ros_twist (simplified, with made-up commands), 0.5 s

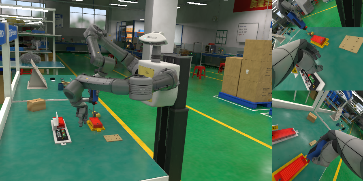R 444 -89 199, 0 1 -100, 37 -93 -1, 36, tips 14 22 134, 24 74 135, 6 74 135, -11 70 131. L 575 150 95, 0 0 -100, 50 87 0, 28, tips 15 -28 135, 25 -73 135, 7 -73 135, -11 -43 71. Base. Camera 882 1393 568, -44 -87 -21, -90 43 6

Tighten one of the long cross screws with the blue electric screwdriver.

right_twist: {linear: {x: 0.001, y: 0.001, z: -0.001}, angular: {x: 0.00, y: 0.00, z: 0.00}}
right_gripper: {position: 0.021}
right_thumb: {thumb_x: 0.008, thumb_y: 0.001, thumb_z: 0.001}
right_index: {index_x: 0.000, index_y: 0.000, index_z: 0.000}
right_middle: {middle_x: 0.000, middle_y: 0.000, middle_z: 0.000}
right_ring: {ring_x: -0.001, ring_y: 0.002, ring_z: 0.001}
left_twist: {linear: {x: 0.001, y: 0.000, z: 0.000}, angular: {x: 0.00, y: 0.00, z: 0.00}}
left_gripper: {position: 0.028}
left_thumb: {thumb_x: 0.000, thumb_y: 0.000, thumb_z: 0.000}
left_index: {index_x: 0.000, index_y: 0.000, index_z: 0.000}
left_middle: {middle_x: 0.000, middle_y: 0.000, middle_z: 0.000}
left_ring: {ring_x: 0.000, ring_y: 0.000, ring_z: 0.000}
cmd_vel: {linear: {x: 0.000, y: 0.000}, angular: {z: 0.000}}
